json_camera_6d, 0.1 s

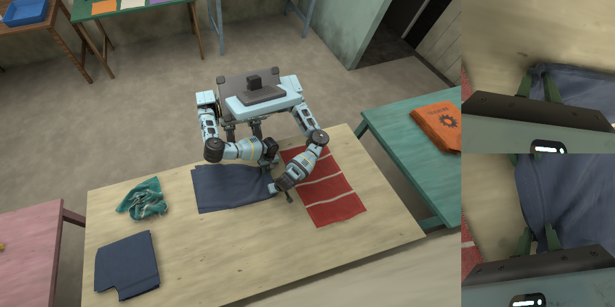R 213 109 1298, 2 72 69, -96 21 -20, 28. L 242 213 1236, -11 38 92, -96 20 -19, 24. Base. Camera 2000, -4 -50 -86
{"right": {"position": [0.213, 0.109, 1.298], "rotation": [0.292, 0.656, -0.696, -0.956, 0.213, -0.200], "gripper": 0.028}, "left": {"position": [0.242, 0.213, 1.236], "rotation": [0.257, 0.903, -0.344, -0.961, 0.200, -0.193], "gripper": 0.024}, "base": [0.000, 0.000, 0.000]}

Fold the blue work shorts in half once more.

{"right": {"position": [0.211, 0.112, 1.301], "rotation": [0.294, 0.658, -0.694, -0.956, 0.209, -0.207], "gripper": 0.021}, "left": {"position": [0.240, 0.216, 1.240], "rotation": [0.257, 0.903, -0.344, -0.961, 0.200, -0.193], "gripper": 0.019}, "base": [0.000, 0.000, 0.000]}
